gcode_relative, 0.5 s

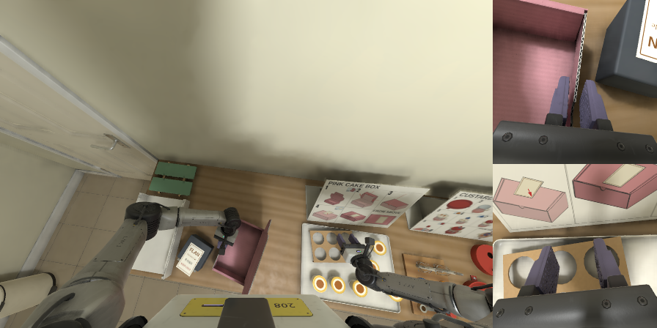R 170 -465 87, 73 -1 -68, -1 -100 0, 46. L 140 112 67, -65 28 -71, 40 92 0, 17. Base. Head 0 69. Camera 216 0 931, 36 0 -93, 0 -100 0

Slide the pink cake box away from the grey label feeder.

T2 G91 G1 X-1.6 Y-0.8 Z3.5 A0.0 B0.0 C1.0 S0.0
